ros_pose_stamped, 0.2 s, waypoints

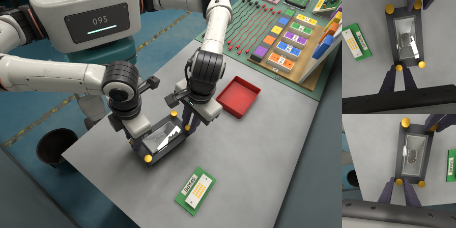R 508 -72 75, 0 0 -100, 99 11 0, 30. L 555 101 75, 0 0 -100, -99 -15 0, 21. Base. Camera 763 -142 613, -43 34 -84, 53 85 7
right_pose: {position: {x: 0.5084, y: -0.0720, z: 0.0749}, orientation: {x: 0.665, y: 0.746, z: 0.000, w: 0.000}}
right_gripper: {position: 0.0301}
left_pose: {position: {x: 0.5545, y: 0.1011, z: 0.0754}, orientation: {x: 0.760, y: -0.650, z: -0.001, w: 0.001}}
left_gripper: {position: 0.0210}
base: {forward: 0.0000, left: 0.0000, turn_left: 0.000}

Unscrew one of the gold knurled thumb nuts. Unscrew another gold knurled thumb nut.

right_pose: {position: {x: 0.5085, y: -0.0722, z: 0.0750}, orientation: {x: 0.834, y: 0.552, z: 0.000, w: 0.000}}
left_pose: {position: {x: 0.5547, y: 0.1011, z: 0.0752}, orientation: {x: 0.899, y: -0.437, z: -0.001, w: 0.001}}
left_gripper: {position: 0.0000}
base: {forward: 0.0001, left: 0.0000, turn_left: 0.000}
